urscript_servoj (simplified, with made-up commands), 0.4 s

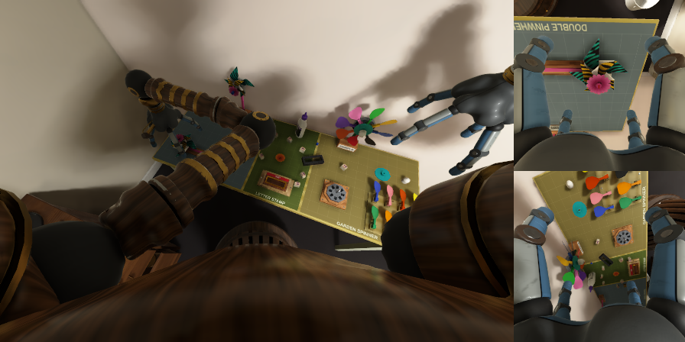R joints 106 95 -73 132 105 -99 -67, 377 -530 359, 0 1 -100, -8 100 1, 195, tips 0 -110 179, 110 0 179, 0 110 179, -110 0 179. L joints -44 70 93 112 -69 -94 -136, 614 348 104, 3 1 -100, -38 93 0, 195, tips 0 109 179, 110 0 179, 0 -109 179, -110 0 179. Torso joints 272. Camera 96 -7 763, 43 -2 -90, -5 -100 0
right: servoj([1.8525, 1.6510, -1.2761, 2.2969, 1.8336, -1.7318, -1.1700])
right: rq_move(0)
right: set_thumb([0.000, -0.110, 0.179])
right: set_index([0.110, 0.000, 0.179])
right: set_middle([0.000, 0.110, 0.179])
right: set_ring([-0.110, 0.000, 0.179])
left: servoj([-0.7619, 1.2270, 1.6167, 1.9568, -1.2088, -1.6412, -2.3716])
left: rq_move(0)
left: set_thumb([0.000, 0.109, 0.179])
left: set_index([0.110, 0.000, 0.179])
left: set_middle([0.000, -0.109, 0.179])
left: set_ring([-0.110, 0.000, 0.179])
set_torso([0.272])

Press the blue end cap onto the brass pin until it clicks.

right: servoj([1.8534, 1.6517, -1.2740, 2.2958, 1.8356, -1.7327, -1.1715])
left: servoj([-0.8930, 1.2401, 1.6305, 2.0253, -1.2365, -1.6371, -2.2671])
left: set_thumb([0.000, 0.110, 0.179])
left: set_index([0.109, 0.000, 0.179])
left: set_middle([0.000, -0.110, 0.179])
left: set_ring([-0.110, 0.000, 0.178])
set_torso([0.271])
